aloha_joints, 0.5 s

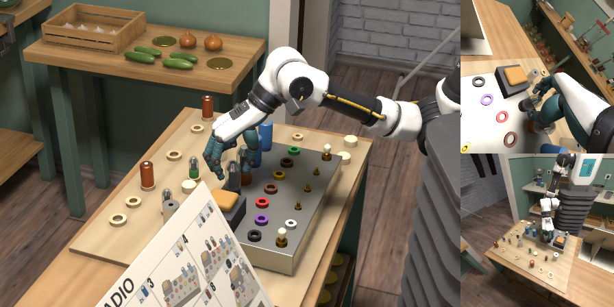R joints 4 16 114 23 -78 -6, 454 -263 127, 2 3 -100, 97 24 3, 37, tips 15 20 125, 24 73 126, 5 71 125, -10 42 58, -21 41 52. Torso joints 458. Base. Camera 483 873 882, -2 -85 -53, -100 2 0
[0.062, 0.271, 1.994, 0.395, -1.370, -0.103, 0.39, 0.015, 0.020, 0.125, 0.024, 0.073, 0.126, 0.005, 0.071, 0.125, -0.010, 0.042, 0.058, -0.021, 0.041, 0.052, 0.458, 0.000, 0.000, 0.000]

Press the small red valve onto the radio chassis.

[0.063, 0.270, 2.001, 0.394, -1.378, -0.100, 0.40, 0.015, 0.020, 0.125, 0.024, 0.074, 0.126, 0.006, 0.073, 0.125, -0.010, 0.041, 0.064, -0.021, 0.040, 0.058, 0.458, 0.000, 0.000, 0.000]
